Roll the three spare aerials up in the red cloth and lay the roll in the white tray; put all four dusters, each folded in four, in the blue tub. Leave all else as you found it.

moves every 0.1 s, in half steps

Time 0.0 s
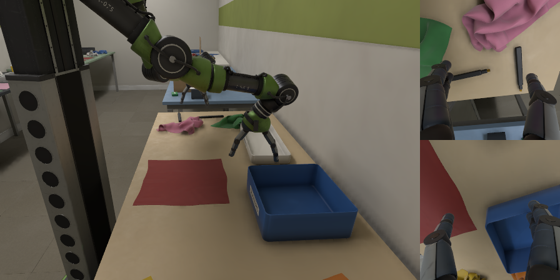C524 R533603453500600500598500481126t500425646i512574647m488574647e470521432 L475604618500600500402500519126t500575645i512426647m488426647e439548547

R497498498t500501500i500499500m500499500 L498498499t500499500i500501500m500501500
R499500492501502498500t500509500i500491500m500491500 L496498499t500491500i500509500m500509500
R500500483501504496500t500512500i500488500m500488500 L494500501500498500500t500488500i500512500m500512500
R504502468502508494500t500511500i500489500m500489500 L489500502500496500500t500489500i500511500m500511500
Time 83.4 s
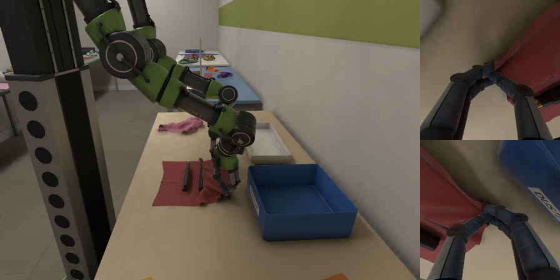C524 R510624432508600500573494432000t500496644i512499645m488503646e446518418 L507624492508600500433505426000t500505644i512497646m488503644e439528522

R504514498500500507500 L506516502500500507500
R501508498 L502510501
hold
hold
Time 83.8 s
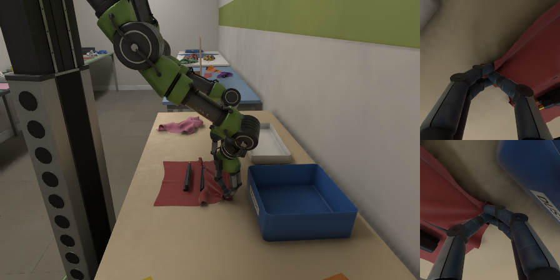C524 R510626432505600500574496432000t500496644i512499645m488503646e454513418 L507626492505600500432504426000t500505644i512497646m488503644e443527521

hold
hold
L500498500
hold
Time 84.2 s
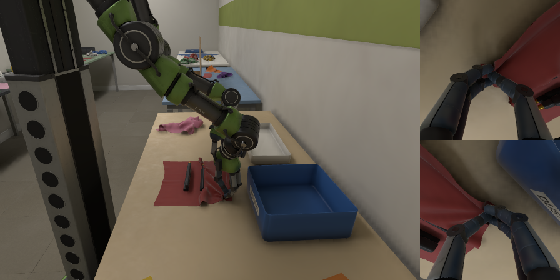C524 R510626432505600500574496432000t500496644i512499645m488503646e454513418 L507626492505600500432504426000t500505644i512497646m488503644e443527521

R497494500 L497494500
R494490501 L494490501501500498500
R490484500500500497500 L492484501501500496500
R488478499499500494500 L490480500
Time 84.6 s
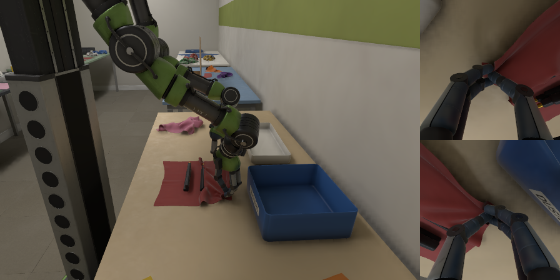C524 R510625432506600500574495432000t500496644i512499645m488503646e451515418 L507624492507600500433505426000t500505644i512497646m488503644e441527522

R486472499500500493500 L487474500500500493500
R484468498502500491500 L486470499502500491500
R483464500500500490500 L483464500500500490500
R481460498500500490500 L483460500500500490500
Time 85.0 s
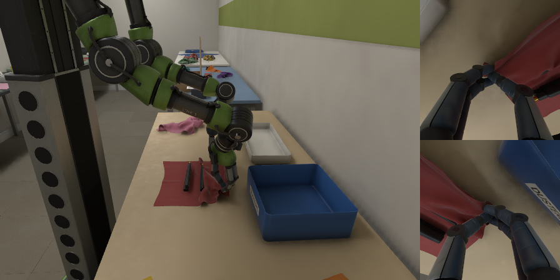C524 R508620432511599500573492432000t500496644i512499645m488503646e440521418 L505620492511599501433508426000t500505644i512497646m488503644e435528523

R480458500500500490500 L480460500500500490500
R478458499501500488500 L478460499501500488500
R476462499501500488500 L476462499501500488500
R473464500500500487500 L473464500501500488500
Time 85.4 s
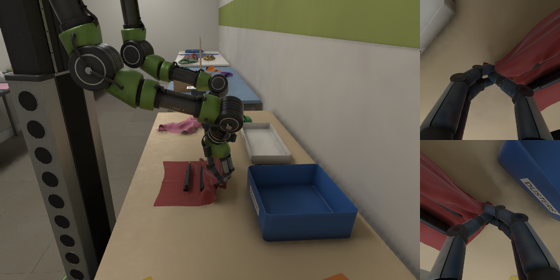C524 R504613432517599500573488432000t500496644i512499645m488503646e428525418 L502613491517598501433513426000t500505644i512497646m488503644e426529525

R468466499500500487500 L470466500501500488500
R468466499501500488500 L468466499501500488500
R467468498501500488500 L468468499500500487500
R467468498501500488500 L468468499498500489500
